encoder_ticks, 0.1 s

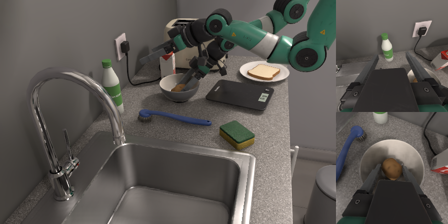R joints -29 23 55 -10 -37 15, 480 37 38, 63 23 -74, 34 -94 0, 62. L joints -4 11 102 0 -51 0, 535 159 222, 88 -7 -47, -7 -100 0, 80. Torso joints 559. Base. Camera 193 984 577, 28 -79 -54, -95 -30 -6
1719,2311,2675,1934,1630,2216,62,1997,2177,3206,2046,1469,2050,80,559,0,0,2048

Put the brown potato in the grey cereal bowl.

1719,2315,2660,1933,1638,2218,60,1998,2177,3206,2046,1469,2049,80,559,0,0,2048
